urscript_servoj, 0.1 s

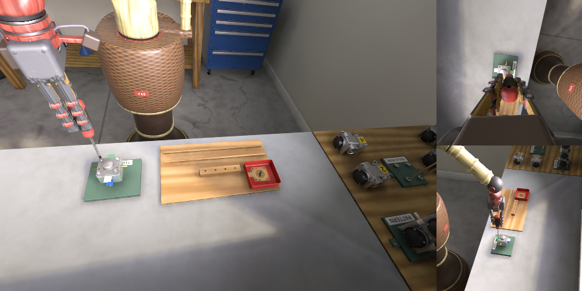R joints 6 10 29 90 0 51 70, 592 -56 253, -1 0 -100, -97 -25 1, 30. Torso joints 263. Camera 952 172 601, -61 17 -77, 12 98 13
servoj([0.1006, 0.1785, 0.5059, 1.5678, -0.0001, 0.8897, 1.2178])
rq_move(196)
set_torso([0.263])

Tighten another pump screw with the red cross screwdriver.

servoj([0.0996, 0.1778, 0.5058, 1.5679, -0.0035, 0.8901, 0.6621])
rq_move(213)
